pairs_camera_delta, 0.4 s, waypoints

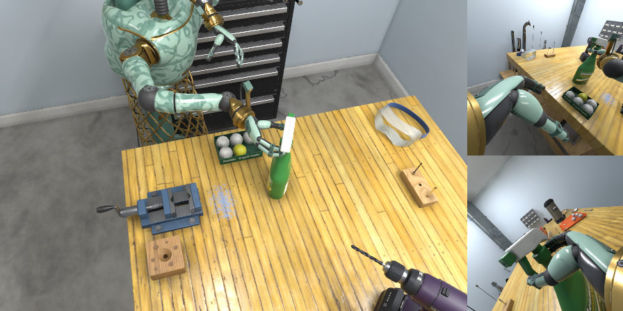R 133 -42 912, 97 22 -5, -21 81 -55, 56, tips 12 4 104, 18 74 105, 3 72 106. L -31 -309 1149, -18 98 6, -98 -18 -2, 81, tips 13 10 103, 18 -89 104, 3 -89 105. Camera 936, 1 -57 -82

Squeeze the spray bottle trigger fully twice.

R: position x=+0 y=+0 z=+0 grip=-29 thumb thumb_x=+3 thumb_y=+38 thumb_z=-8 index index_x=-1 index_y=-24 index_z=-3 middle middle_x=+0 middle_y=-11 middle_z=-2 | L: position x=+0 y=+0 z=+0
